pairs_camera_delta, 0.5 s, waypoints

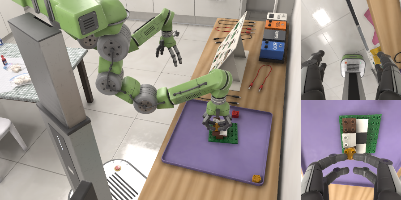R 288 122 1363, 8 80 60, 98 6 -21, 11, tips 18 -15 131, 18 12 131, -18 12 130, -18 -12 131. L 103 -237 1781, 8 77 64, 68 43 -60, 126, tips 18 74 147, 18 -74 147, -18 -74 147, -18 74 147. Base. Camera 1068, -9 -77 -64

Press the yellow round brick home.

R: position x=+2 y=+13 z=+12 rotation rx=-0.1 ry=-0.1 rz=+0.0 grip=-8 thumb thumb_x=+0 thumb_y=+4 thumb_z=-2 index index_x=+0 index_y=-5 index_z=-3 middle middle_x=+0 middle_y=-6 middle_z=-3 ring ring_x=+0 ring_y=+5 ring_z=-3 | L: position x=+1 y=+0 z=+0 | base forward=+0 left=+0 turn_left=+0.0
